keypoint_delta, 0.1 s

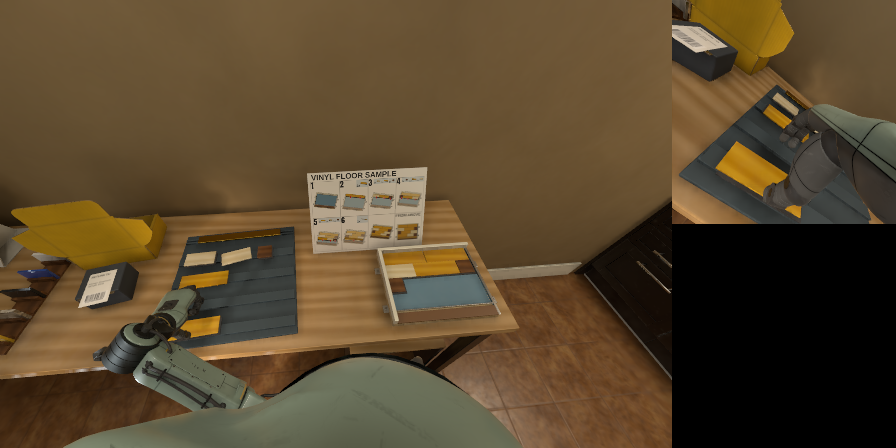R -429 731 282, -2 99 10, -15 -10 98, 77, tips 19 8 149, 31 104 150, 8 104 149, -13 49 80. Base. Head 23 49. Camera 1655, 0 75 66, 100 0 0

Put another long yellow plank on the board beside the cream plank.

R502503489504496486500504495t500499500i500500500m500500500r500500500 B500500500
